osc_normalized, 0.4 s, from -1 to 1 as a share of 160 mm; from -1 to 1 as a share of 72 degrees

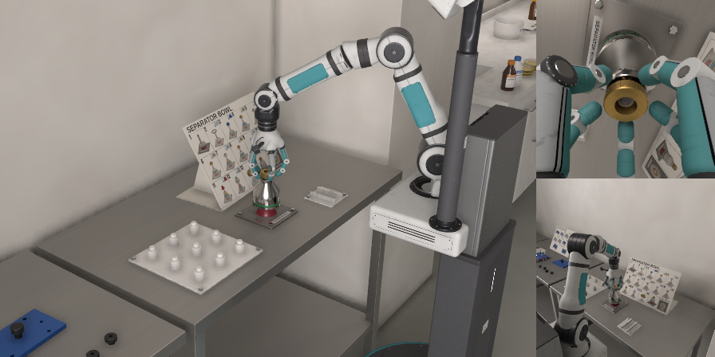R 531 217 1023, 0 0 -100, 80 -60 0, 51, tips 0 -34 147, 32 -11 147, 19 27 147, -19 27 147, -32 -10 146. Base. Camera -692 1875 2007, 53 -72 -44, -80 -59 1

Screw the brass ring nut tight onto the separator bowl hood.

[-0.001, 0.001, 0.006, -0.001, 0.001, 0.637, 0.36, 0.000, 0.000, 0.000, 0.000, 0.000, 0.000, 0.000, 0.000, 0.000, 0.000, 0.000, 0.000, 0.000, 0.000, 0.000, 0.000, 0.000, 0.000]
